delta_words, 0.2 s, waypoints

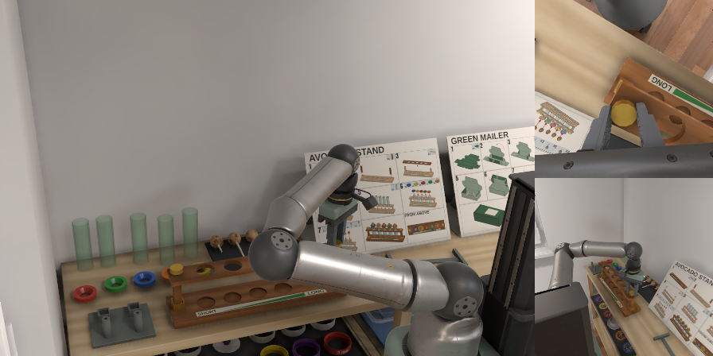R 196 848 1341, 0 100 0, -60 0 -80, 29. Base. Camera 985, 1 45 89, 100 -3 0

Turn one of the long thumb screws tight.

R right 0 cw 27 close 10 B500500500
